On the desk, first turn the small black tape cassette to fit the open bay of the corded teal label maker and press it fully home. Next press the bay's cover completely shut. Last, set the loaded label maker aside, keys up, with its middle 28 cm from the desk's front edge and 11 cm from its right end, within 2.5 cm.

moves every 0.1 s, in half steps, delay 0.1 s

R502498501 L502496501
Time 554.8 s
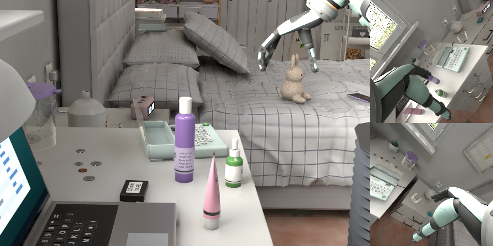C517 R540526610500600500402500520081t513490603i518589604m503590605e599496671 L550552517500600500598500480080t513510603i518411604m503410605e609546459

L497498497499504502500
L485498491497510503500
R502496501 L471500485495518505500
L459504478494526508500
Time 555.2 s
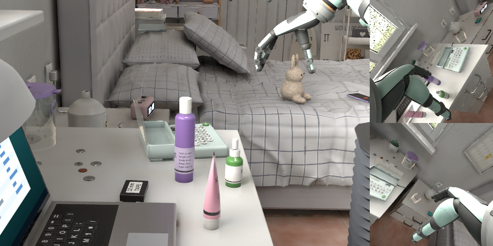C517 R540526610500600500402500520081t513490603i518589604m503590605e599496671 L547552515499600498597501475080t513510603i518411604m503410605e609547459

L451504472492532508500
L447504471492534508500
L447504471492534510500
L447506471491534513500
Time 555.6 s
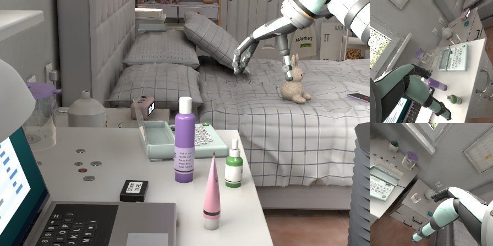C517 R540526610500600500402500520081t513490603i518589604m503590605e599496671 L535554509492600494587504452080t513510603i518411604m503410605e607550460

L447506471490536511500
L448504468490536511500
L449504470490534511500
L447504473490534511500
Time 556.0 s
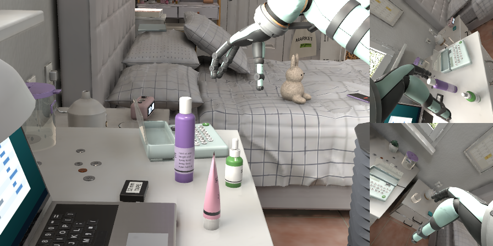C517 R540526610500600500402500520081t513490603i518589604m503590605e599496671 L521557501482598491568506427080t513510603i518411604m503410605e602549461

L445506473492536510500
L443510474492536510500e468462519
L445512471493530512500e458486519
L447512473492526510500e442524522
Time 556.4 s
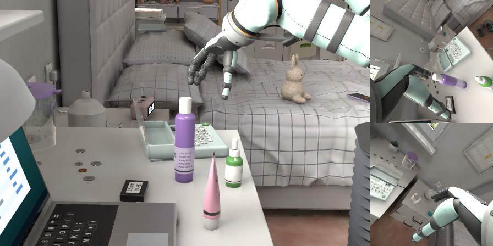C517 R540526610500600500402500520081t513490603i518589604m503590605e599496671 L507559494472596492547506412080t513510603i518411604m503410605e596543465

L447516481492526508500e428548531
L435532490492526508500e411556546
L422548494492526508500e403552563
L424566501493522506500e414542566
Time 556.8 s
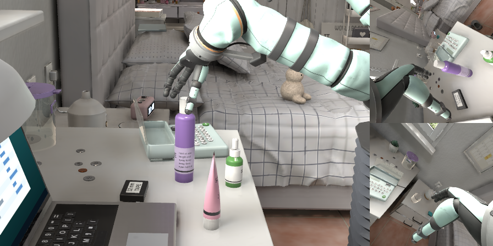C517 R540526610500600500402500520081t513490603i518589604m503590605e599495671 L495566490466594494531505405080t513510603i518411604m503410605e583550471

L436576507495514505500
L454582508495508505500
L471584508497504503500
L483570507
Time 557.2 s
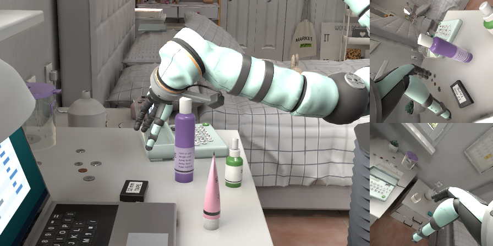C517 R540526611500600500402500520081t513490603i518589604m503590605e599496671 L481584491463593495520503402080t513510603i518411604m503410605e569558483

L489548507
L497524505
hold
L504496501
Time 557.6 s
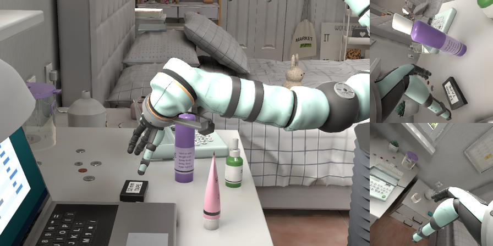C517 R540526610500600500402500520081t513490603i518589604m503590605e599496671 L478593491463593495520503402080t513510603i518411604m503410605e566563486

hold
hold
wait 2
L505494503
L507492504
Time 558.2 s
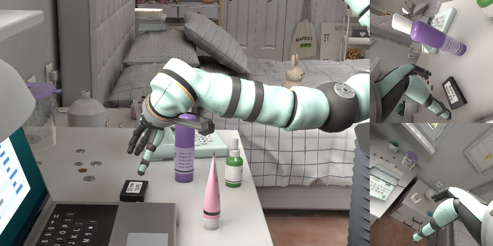C517 R540526610500600500402500520081t513490603i518589604m503590605e599496671 L478593491463593495520502402080t513510603i518411604m503410605e566563486

L507492504
hold
hold
L504498501
L504510499
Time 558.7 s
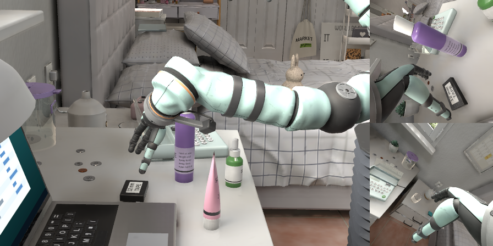C517 R540526610500600500402500520081t513490603i518589604m503590605e599496671 L479593492463593494520502402080t513510603i518411604m503410605e567564486

L501524498
L499536498
L499542498
L500536500
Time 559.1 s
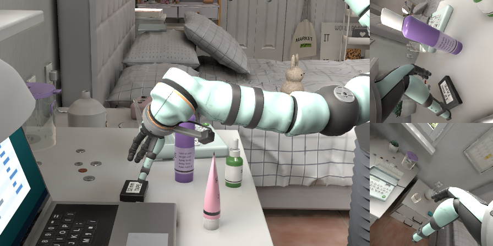C517 R540526610500600500402500520081t513490603i518589604m503590605e599496671 L478600491463593495520502402080t513510603i518411604m503410605e566567487

L502524499
L505518503
L505514503
L504506501
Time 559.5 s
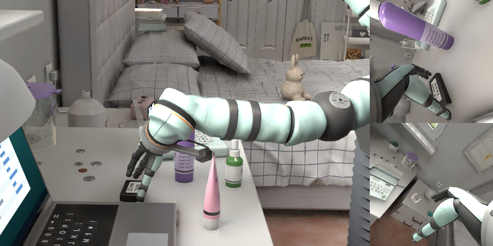C517 R540526610500600500402500520081t513490603i518589604m503590605e599496671 L477606490463593495520502402080t513510603i518411604m503410605e566569488

hold
hold
Lt500498501i500502501m500503500
Lt500492501i500508501m500508500
Lt500489501i500511501m500512500
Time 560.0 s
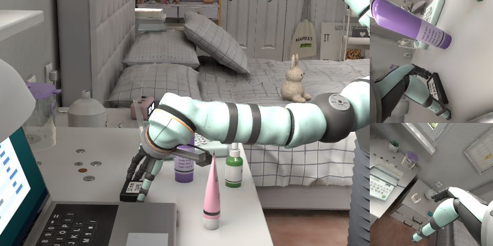C517 R540526610500600500402500520081t513490603i518589604m503590605e599496671 L477607490463593495520502402080t513509604i518412605m503412605e566569488

L505496503t500488500i500512500m500512500
Lt500498500m500501500
Lt500494501i500500501m500501500
Lt499488501i500504501m500504500
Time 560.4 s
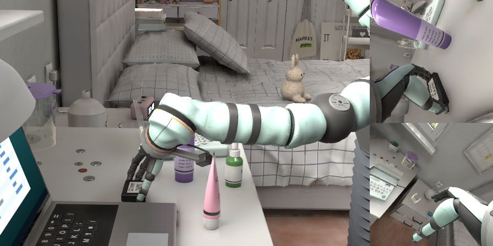C517 R540526610500600500402500520081t513490603i518589604m503590605e599496671 L477607490463593495520502402070t513503604i518422605m503418605e566569488

Lt500481501i500507501m500506500
Lt500484501i500509501
Lt500483501i500511501m500509500
hold
Li499511500
Lt500483500
L505492503
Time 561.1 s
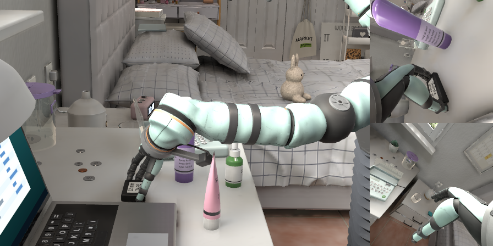C517 R540526610500600500402500520081t513490603i518589604m503590605e599496671 L477607490463593495520502402067t513500605i518422606m503419605e566569488

L505476503
L505454505
L508428514
L508406523500498500500
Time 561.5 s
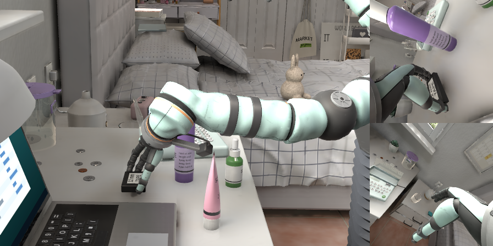C517 R540526610500600500402500520081t513490603i518589604m503590605e599496671 L478601491463593495520502402067t513500605i517422606m503419605e566568488

L509394525
L510394529500498500500
L510404545500496500500e496460501
L512418563500494500500
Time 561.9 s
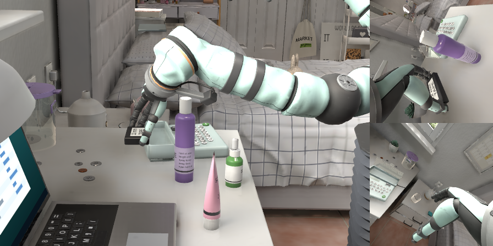C517 R540526610500600500402500520081t513490603i518589604m503590605e599496671 L479576499463593493523502403067t513500605i517422606m503419605e567557485

L518450584502494499500
L519482603502492499500
L518502607501492502500
L520508608501492502500
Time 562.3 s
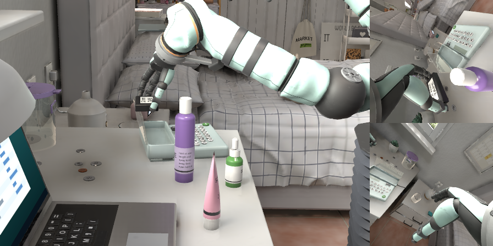C517 R540526610500600500402500520081t513490603i518589604m503590605e599496671 L482571519463593490529502404067t513500605i517422606m503419605e568557484

L520508608502492499500
L520510608502492499500
L517522605502492499500
L513536598502494499500
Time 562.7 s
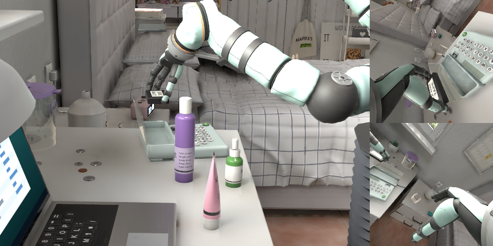C517 R540526610500600500402500520081t513490603i518589604m503590605e599496671 L486574540464593489535502406067t513500605i517422606m503419605e566559487

L507556575501496502500
L503572549501496502500t499483501m501508500
L499562527
L499540513
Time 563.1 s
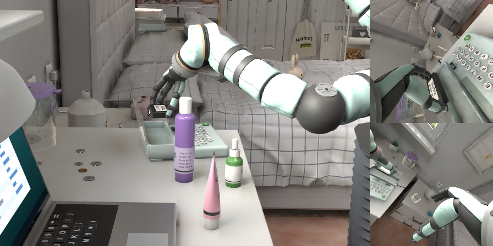C517 R540526610500600500402500520081t513490603i518589604m503590605e599496671 L487588554465593487538502408067t513501605i517422606m503419605e563566492

L502518506
hold
hold
L502496501
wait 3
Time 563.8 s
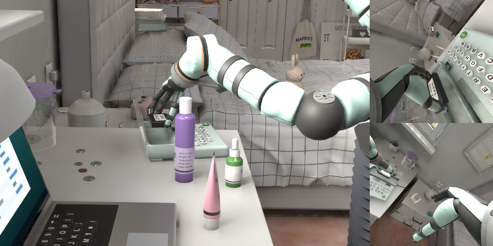C517 R540526610500600500402500520081t513490603i518589604m503590605e599496671 L486592555464593488538502408067t512501605i517422606m503419605e563570493

L502496499
hold
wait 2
L499508502500498500500
L496522501
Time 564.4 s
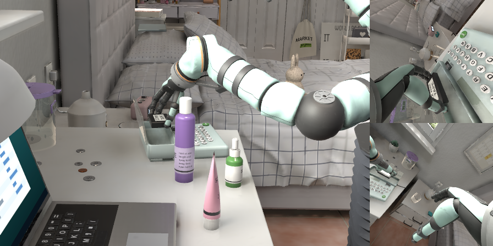C517 R540526610500600500402500520081t513490603i518589604m503590605e599496671 L486592555464593488538502408067t512501605i517422606m503419605e563570493

L496528501500498500500
L496528499
L496524501
L500518500
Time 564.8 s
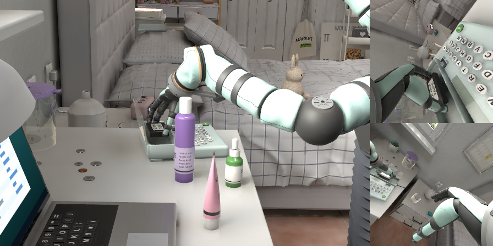C517 R540526610500600500402500520081t513490603i518589604m503590605e599496671 L484599555465593487539502408067t512501605i517422606m503419605e563573494

L502514501
L502508501
hold
L502498499
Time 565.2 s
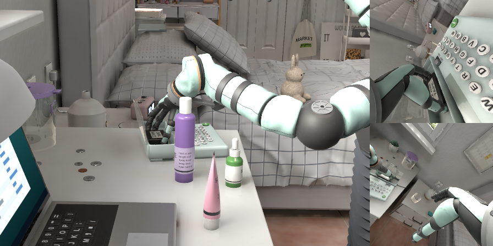C517 R540526610500600500402500520081t513490603i518589604m503590605e599496671 L484602555465593487539503408067t512501605i517422606m503419605e563575494

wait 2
Lt501483500
Lt501491501i500505501m500504500
Lt500501500i500501500m500501500
Li500499500m500499500
Lt500501500i500498500m500498500
L502498501t500501500i500498500m500498500
Lt500502500i500497500m500497500
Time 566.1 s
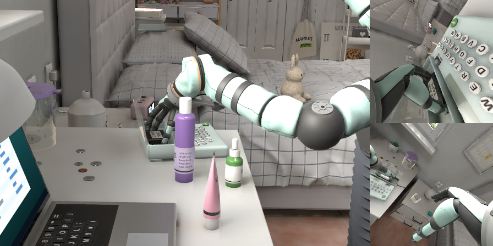C517 R540526610500600500402500520081t513490603i518589604m503590605e599496671 L484603555465593488539503408072t512503604i517420605m503417605e563575494

Lt500504500i500496500
Lt500503500
Lt500501500i500498500
hold
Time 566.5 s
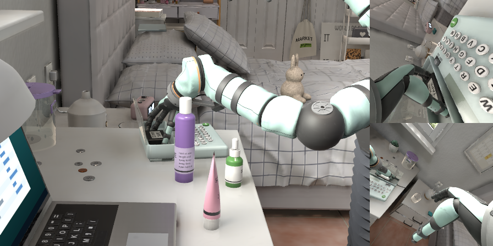C517 R540526610500600500402500520081t513490603i518589604m503590605e599496671 L484603555465593487539503408079t512507604i517416605m503415605e563575494

L502488501
L502476499t501500500i500501500
L503468495500502500500i500499500
L506466490
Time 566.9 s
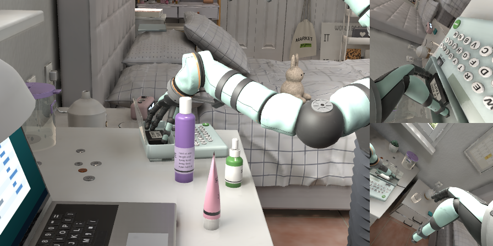C517 R540526610500600500402500520081t513490603i518589604m503590605e599496671 L484600555465593487539502408078t512506604i517416606m503414605e563574494

L510474483t500501500
L512488474
L510504477
L507512486
